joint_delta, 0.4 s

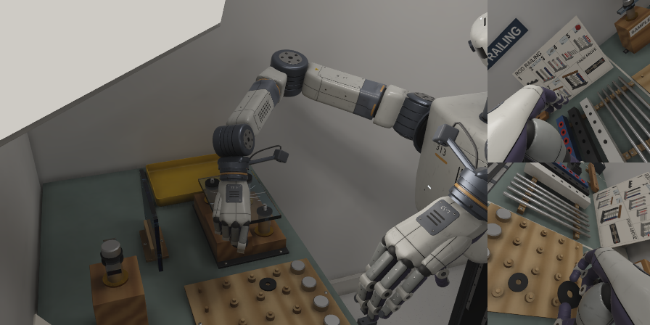R joints 105 42 -109 96 118 -47 -29, 557 -100 915, 0 -1 -100, 30 95 -1, 20, tips 17 22 106, 17 70 108, 6 44 67, -10 41 59, -21 41 54. L joints 106 68 -61 116 87 -101 46, 459 306 1137, 0 0 -100, -100 0 0, 96, tips 15 12 123, 21 -106 124, 4 -106 125, -13 -107 122, -28 -104 102. Torso joints 595. Base. Camera 798 692 1596, -26 -83 -50, -96 30 0

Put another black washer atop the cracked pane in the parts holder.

R379427535404550473269497t500501499i500497499m500500500r500500500l500500500 L504499499498502499500500 T498 B500500500
